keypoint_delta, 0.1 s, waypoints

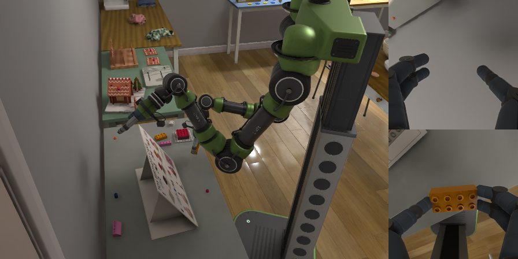R 9 1027 1248, -14 99 -2, 21 5 98, 57, tips 0 -36 138, 12 38 140, -12 38 140. L -240 684 966, -68 71 20, -34 -6 -94, 70, tips 0 44 145, 12 -43 146, -12 -43 146. Base. Camera 1843, 0 59 81, 100 0 0

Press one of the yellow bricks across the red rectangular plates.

R499492530475494517489498483t500528490i500476494m500476494 L500500501501499503499500494t500500500i500500500m500500500 B500500500
